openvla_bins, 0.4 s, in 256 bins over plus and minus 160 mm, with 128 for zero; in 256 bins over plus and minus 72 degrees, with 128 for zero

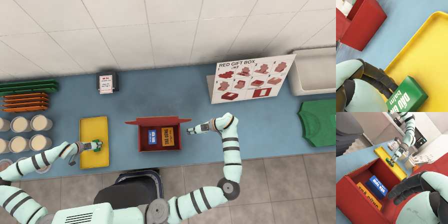R 144 107 1038, -25 23 94, -96 5 -27, 53, tips 13 6 104, 18 72 106, 3 72 106. L -427 200 1157, -3 8 100, -98 22 -4, 33, tips 13 -13 105, 18 -59 106, 3 -60 105. Base. Camera 1990, 0 -21 -98

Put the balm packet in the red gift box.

128 128 128 128 128 128 166 128 128 128 128 128 128 128 128 128 127 126 118 128 128 128 53 129 117 126 128 132 126 128 129 127 128 128 128
